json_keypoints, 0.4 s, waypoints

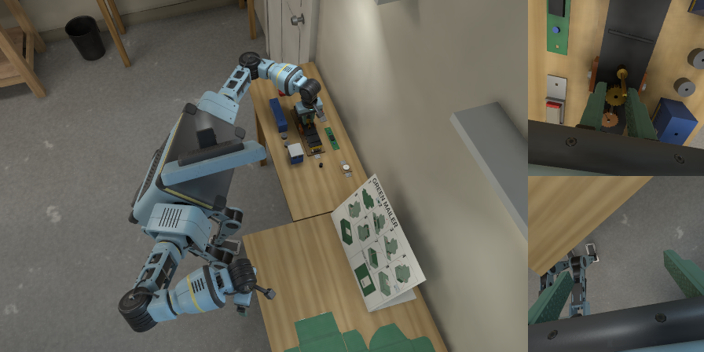R 349 -421 270, 0 0 -100, 0 -100 0, 110. L 423 461 80, 0 0 -100, -89 -45 0, 24. Base. Camera 535 -773 1645, -14 50 -86, 98 20 -4
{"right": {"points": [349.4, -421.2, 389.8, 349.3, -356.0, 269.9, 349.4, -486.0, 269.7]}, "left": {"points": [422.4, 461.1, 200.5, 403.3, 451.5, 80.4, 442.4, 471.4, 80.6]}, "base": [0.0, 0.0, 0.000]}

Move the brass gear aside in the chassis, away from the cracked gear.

{"right": {"points": [349.4, -421.3, 389.7, 349.2, -356.2, 269.8, 349.3, -486.2, 269.6]}, "left": {"points": [420.8, 460.9, 189.5, 412.8, 456.7, 69.4, 430.9, 465.9, 69.6]}, "base": [0.0, 0.1, 0.000]}
